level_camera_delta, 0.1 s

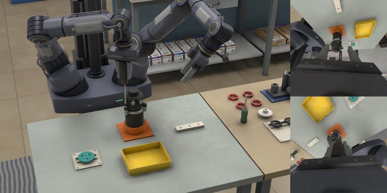R -96 864 1579, 0 100 0, -97 0 23, 29. L 134 877 1595, -57 82 3, -5 0 -100, 61. Base. Camera 1146, -1 52 85, 100 2 0

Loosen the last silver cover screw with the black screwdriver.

R500504500501478500490 L500500500 B500500500
